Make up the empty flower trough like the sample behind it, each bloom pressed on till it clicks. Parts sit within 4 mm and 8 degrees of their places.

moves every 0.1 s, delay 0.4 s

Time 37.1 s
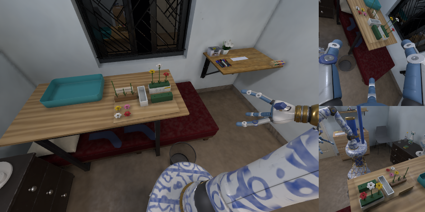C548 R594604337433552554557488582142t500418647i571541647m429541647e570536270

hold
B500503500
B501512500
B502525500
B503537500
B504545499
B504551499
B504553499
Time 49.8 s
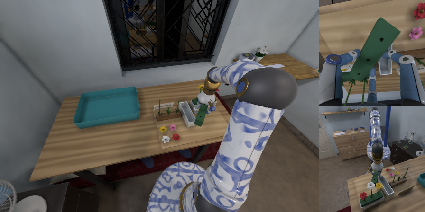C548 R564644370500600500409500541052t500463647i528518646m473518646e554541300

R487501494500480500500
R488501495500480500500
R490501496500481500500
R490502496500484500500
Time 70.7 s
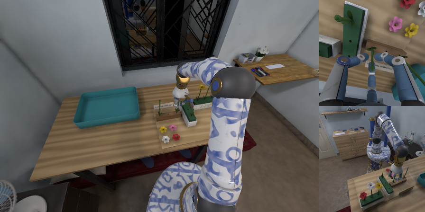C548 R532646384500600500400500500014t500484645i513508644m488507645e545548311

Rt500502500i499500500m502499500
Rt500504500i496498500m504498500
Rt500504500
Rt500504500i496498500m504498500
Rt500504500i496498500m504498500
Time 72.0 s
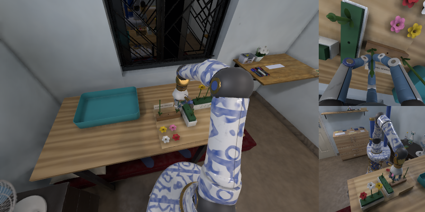C548 R532648384500600500400500500003t500491647i509505647m491504647e545549312

Ri489494493m511494493
hold
hold
R500493499
R500485499
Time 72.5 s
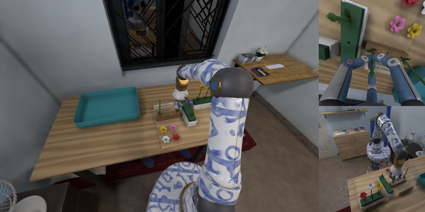C548 R532649384500600500400500500001t500492646i508504646m492504646e545549312

R500476500
R500470501
R504469505500497500500
R509472509500494500500
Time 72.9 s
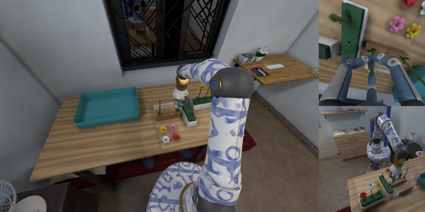C548 R532647384500600500400500500001t500492646i508504646m492504646e545548312

R512479512500489500500
R512485512500485500500
R513488513499483500500
R514488514500483500500
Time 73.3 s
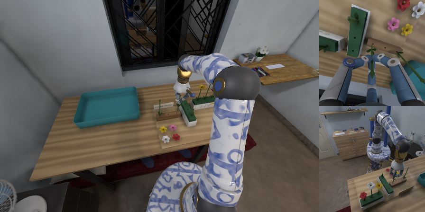C548 R533635385500600500400500498001t500492646i508504646m492504646e545546309

R514489514500483500500
R514491513500483500500
R514493514500485500500
R513496514501487500500
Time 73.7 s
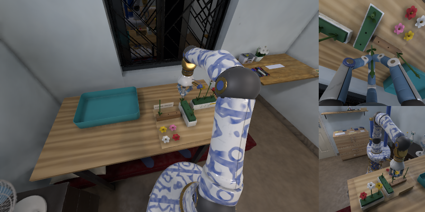C548 R538628391500600500403500476001t500492646i508504646m492504646e548548311

R508505509
R503511504500497500500
R501509501
hold
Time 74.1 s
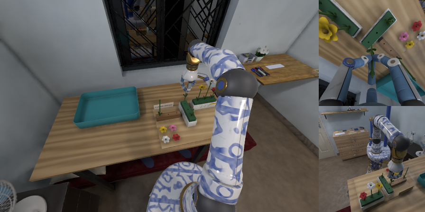C548 R544624396500600499411500454001t500492646i508504646m492504646e551552315

hold
hold
hold
hold
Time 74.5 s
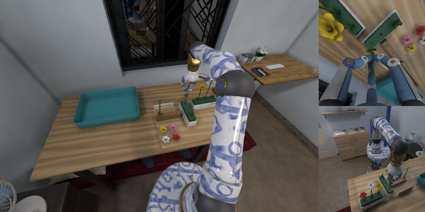C548 R546628398500600500414499450001t500492646i508504646m492504646e552555318

hold
R500501500
R500503500
R501505500
R501505500
R501505500
R501506500
R501506500
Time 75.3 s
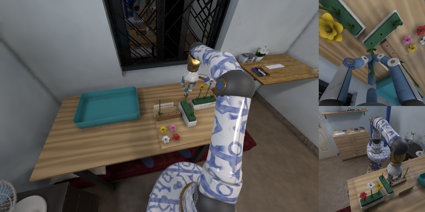C548 R546628398500600500413500450001t500492646i508504646m492504646e552555318

R500506499
R500505499
R500505500
R500506501
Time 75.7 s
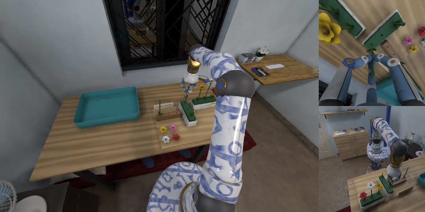C548 R546631398500600500413500450001t500492646i508504646m492504646e553555318

R500506500
R500505500
R501505500
R501505500
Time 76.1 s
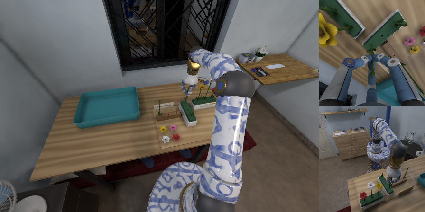C548 R546633398500600500413500450001t500492646i508504646m492504646e553555318

R500505500
R500505500
R500506500
R501505499
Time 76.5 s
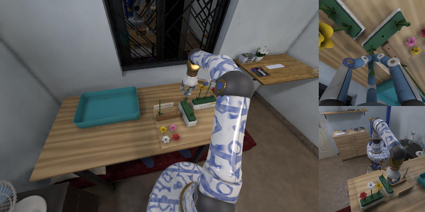C548 R546636398500600500413500450001t500492646i508504646m492504646e553556319

R500505499t500507497i489495494m511496494
R500505500
R500506501
R501506500
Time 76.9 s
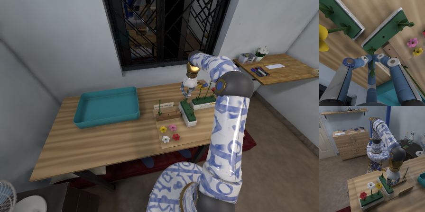C548 R546638398500600500413500450001t500492646i508504646m492504646e553556319

R501505500
R500504500
hold
hold
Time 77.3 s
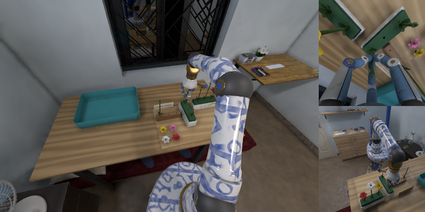C548 R546641398500600500414500450001t500492646i508504646m493504646e554557320

hold
R500501500
R501502500500501499500t500504498i493497496m507497496
Rt500501499i497499499m502499499
R500502500500500500500t500499500i501500500m499500500
